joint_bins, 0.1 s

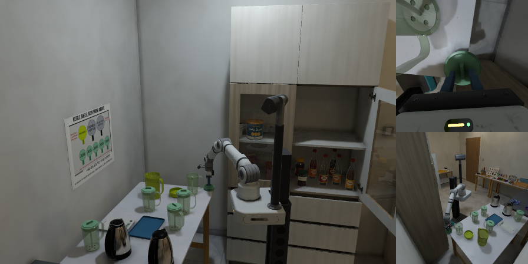R joints 71 73 58 0 49 113, 286 -657 58, 0 0 -100, -6 -100 0, 34. Torso joints 600. Base. Camera 434 1971 1255, -2 -96 -27, -100 2 -1

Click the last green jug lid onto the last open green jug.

128 129 127 128 128 128 79 128 128 128 128
